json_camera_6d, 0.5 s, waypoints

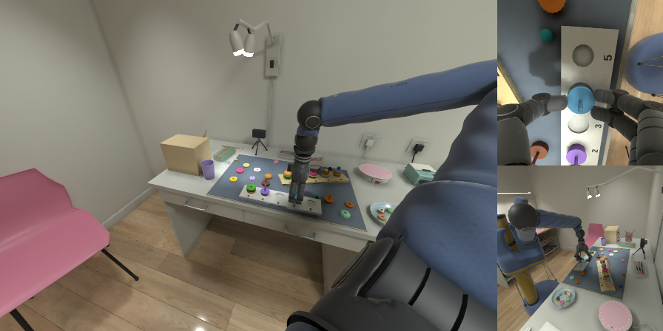R 205 132 727, 0 85 52, -31 50 -81, 35, tips 0 -30 159, 15 28 160, -15 28 160. Base. Head -37 31. Camera 535, 0 -86 -52
{"arm": {"position": [0.205, 0.132, 0.727], "rotation": [0.951, 0.157, -0.267, -0.310, 0.495, -0.812], "gripper": 0.035, "thumb": [0.000, -0.030, 0.159], "index": [0.015, 0.028, 0.160], "middle": [-0.015, 0.028, 0.160]}, "base": [0.000, 0.000, 0.000], "head": [-0.650, 0.540]}

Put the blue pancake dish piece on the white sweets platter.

{"arm": {"position": [0.206, 0.147, 0.736], "rotation": [0.951, 0.158, -0.267, -0.310, 0.495, -0.812], "gripper": 0.020, "thumb": [0.000, -0.028, 0.158], "index": [0.015, 0.026, 0.159], "middle": [-0.015, 0.026, 0.159]}, "base": [0.000, 0.000, 0.000], "head": [-0.647, 0.542]}
